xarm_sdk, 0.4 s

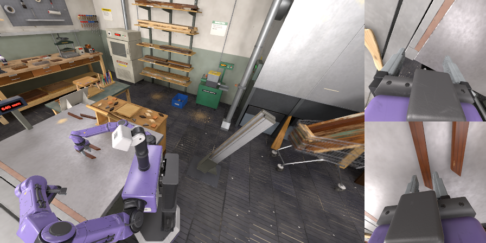R 630 -281 107, 0 0 -100, -40 -92 0, 37. L 503 160 253, 0 0 -100, 0 -100 0, 94. Base. Camera -104 425 1115, -7 -77 -64, -100 1 10
right.set_servo_cartesian([629.6, -280.9, 107.1, 179.8, 0.1, -23.4])
right.set_gripper_position(334)
left.set_servo_cartesian([503.2, 160.3, 252.7, 180.0, 0.0, 0.1])
left.set_gripper_position(850)
base.move(0.0, 0.0, 0.0)

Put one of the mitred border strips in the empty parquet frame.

right.set_servo_cartesian([624.0, -280.7, 93.1, 179.8, 0.0, -23.4])
left.set_servo_cartesian([503.1, 160.4, 252.6, 180.0, 0.0, 0.1])
